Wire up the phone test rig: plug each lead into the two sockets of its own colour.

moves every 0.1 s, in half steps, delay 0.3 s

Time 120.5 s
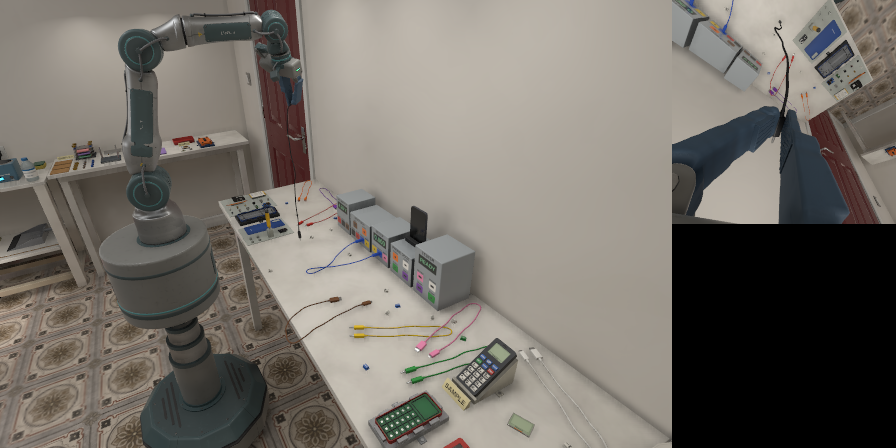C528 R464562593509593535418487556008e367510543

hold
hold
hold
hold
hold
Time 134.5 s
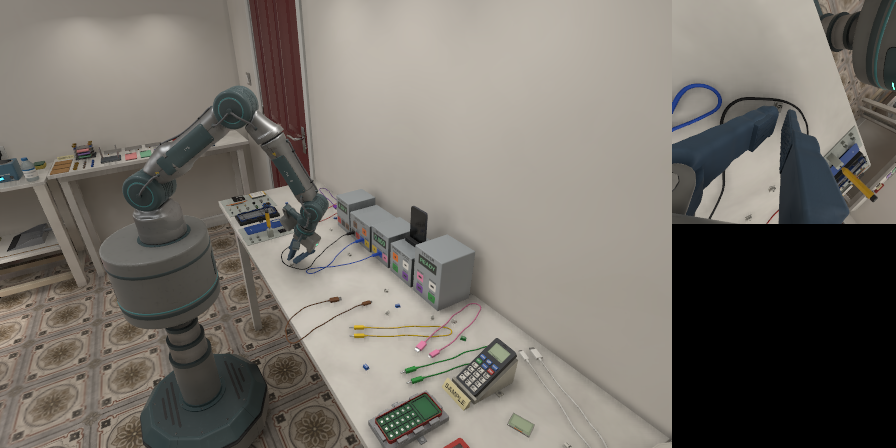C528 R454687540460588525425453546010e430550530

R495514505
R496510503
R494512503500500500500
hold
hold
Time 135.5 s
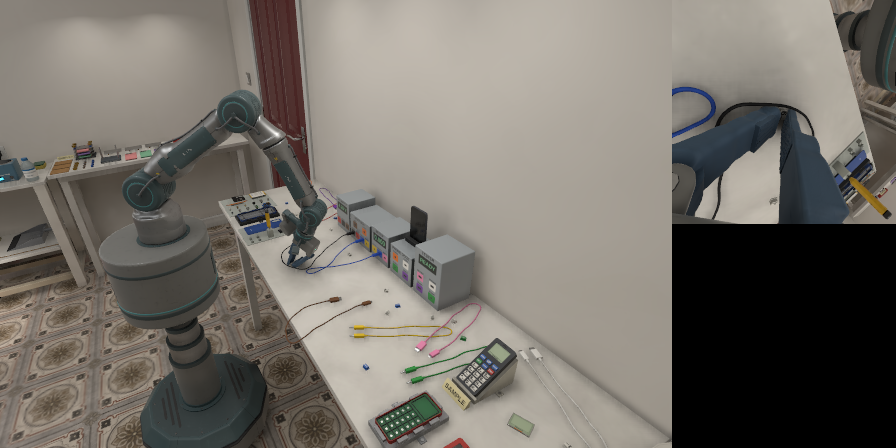C528 R453693541461589523424454547008e432552531

R494510503500500500507
hold
hold
hold
hold
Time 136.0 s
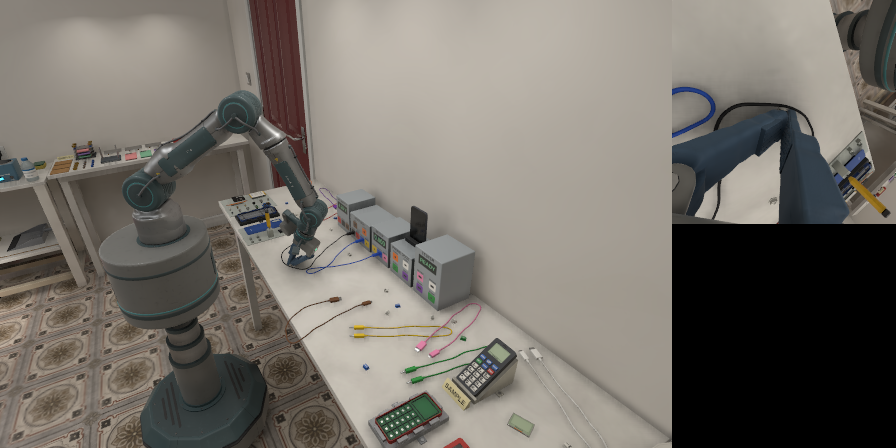C528 R453693541460589524424453546003e432553531

R495508505500500500497
R495500505500500500504
R492488503
R494470503
R496456501
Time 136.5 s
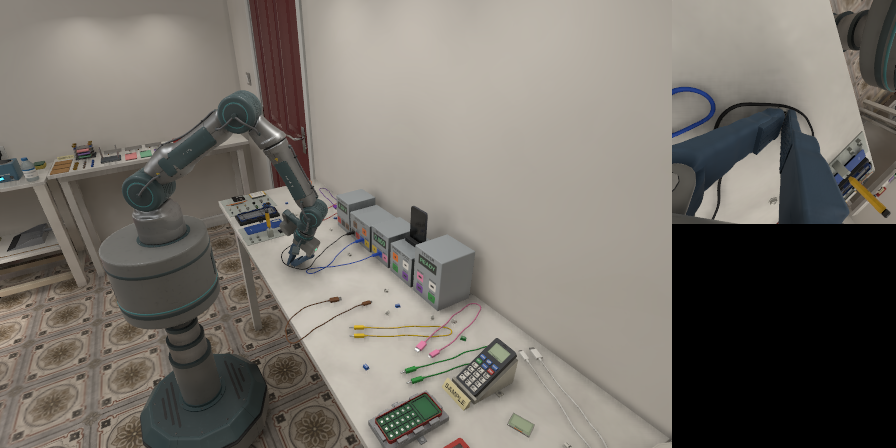C528 R453693541460588524425453546003e432553531

R498466500
R498484500
hold
R498498500
hold
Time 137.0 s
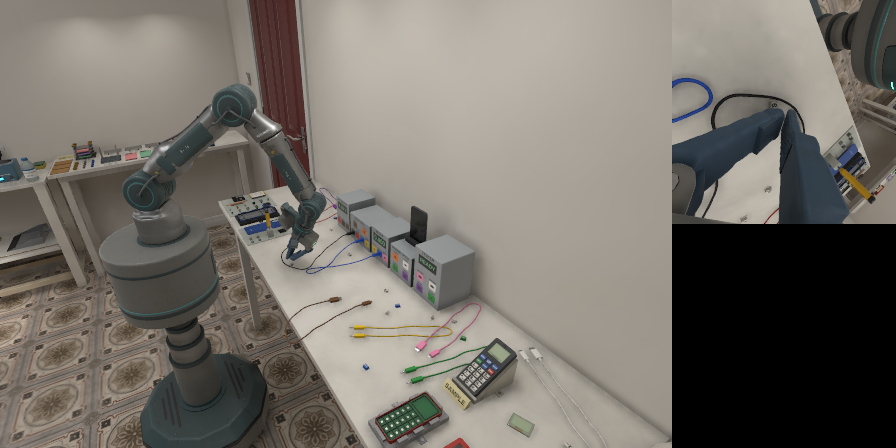C528 R453686542460589524424454546003e429548531

R502500498505500505507
R507502493511500516500
R509506492511500518500
R502512498506500511500
R493514505
R489516508
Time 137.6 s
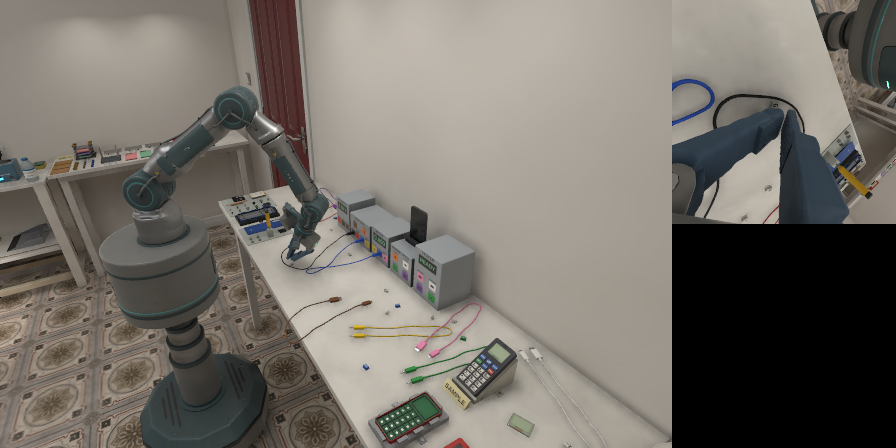C528 R453687541456586527427448545009e431551529

R491516508
R493516505
R492512503
R494508503
R492510503
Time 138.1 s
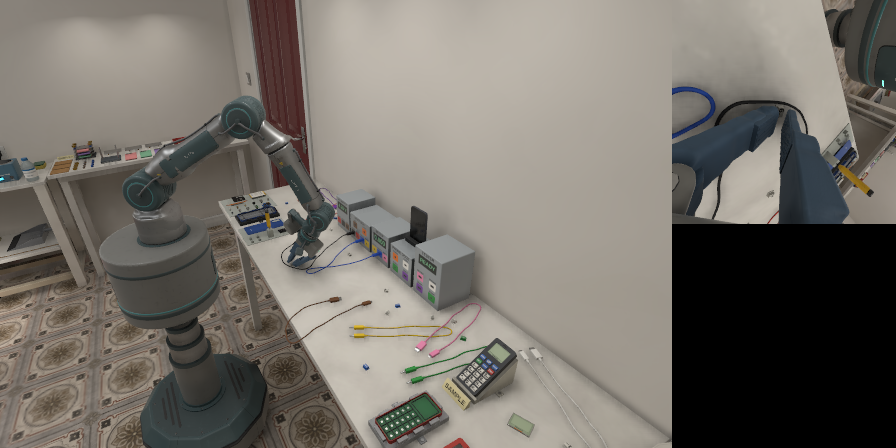C528 R453691542452583529430444543009e434556529

hold
R492508503
hold
hold
R492508503502500502504
R492508503502500502504
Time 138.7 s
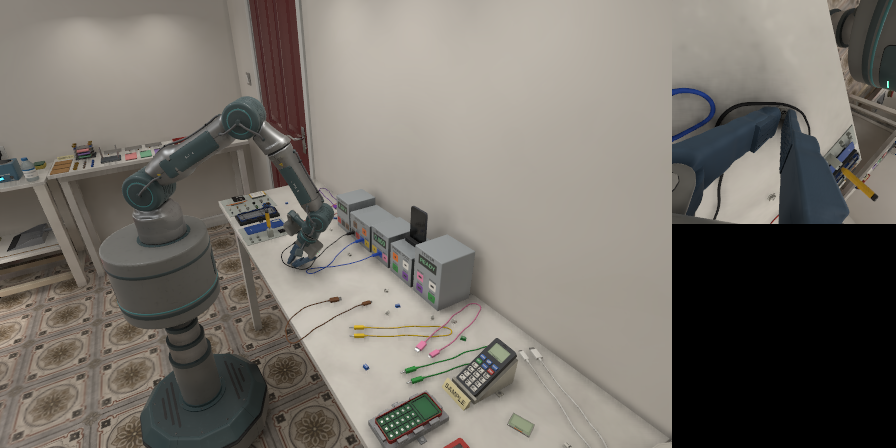C528 R453692542453583529429445543007e434557529

R492508503503500504504
R492508503500500502503
R494506503500500502503
R496496501502500502503
R498484500502500502503
R500468498
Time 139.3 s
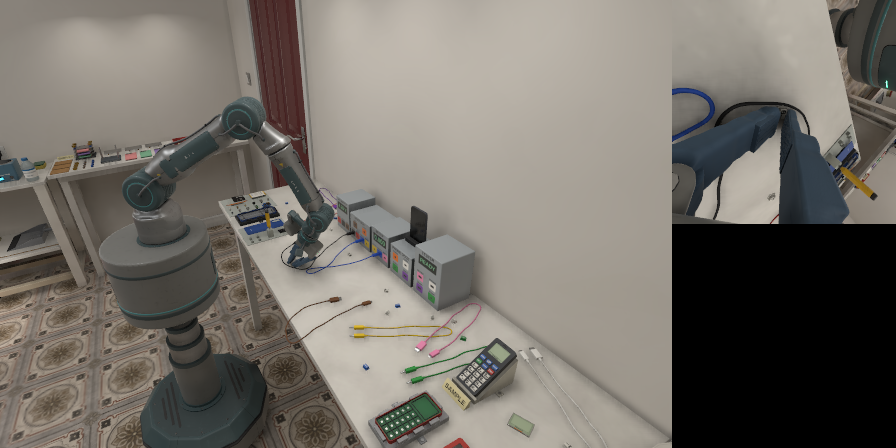C528 R453692542452583529429444543008e434557529

R498464500
R496476501500500500497
hold
hold
hold
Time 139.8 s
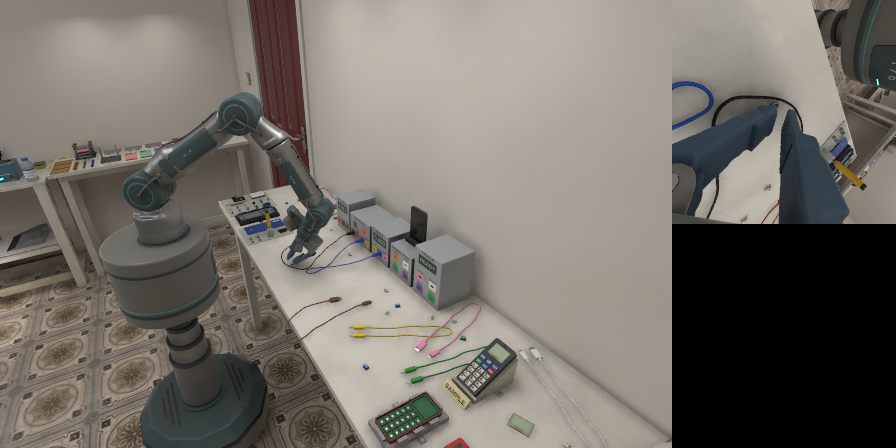C528 R453686542452583529429444543011e432554529

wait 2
R499474506500500498517
R498452514499502496500
R501446540501508492500
R501460567500512488500
R505474588499516484500
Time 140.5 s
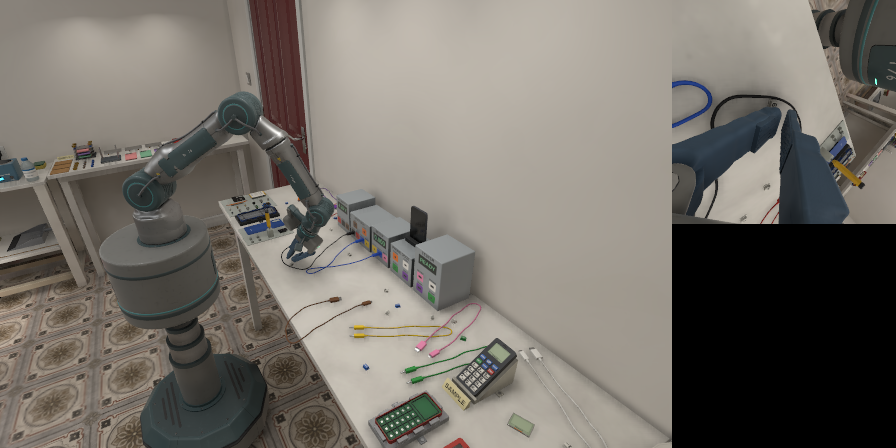C528 R453685542452583529430444543007e431552529

R505484599499518482500
R504492597499518482500
R503498591499516484500
R501512577500512486500
R498528559500510490500
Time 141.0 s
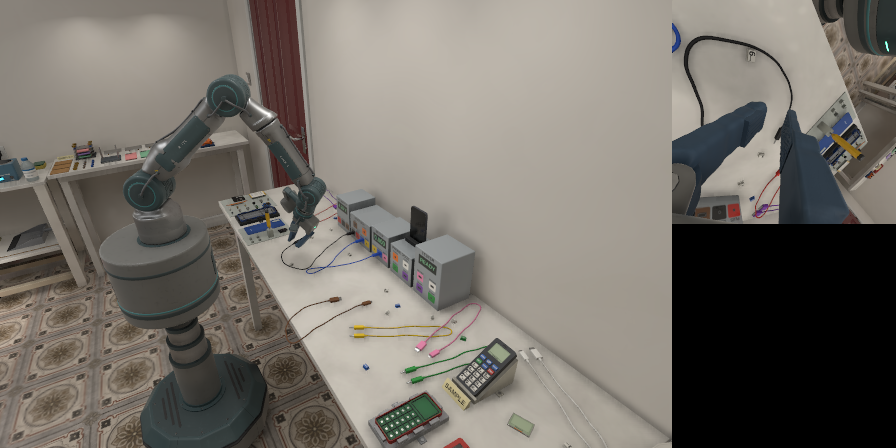C528 R455676559465588533429452551023e423541538

R498536539501508492500
R496534523
R496518511
hold
R498498500
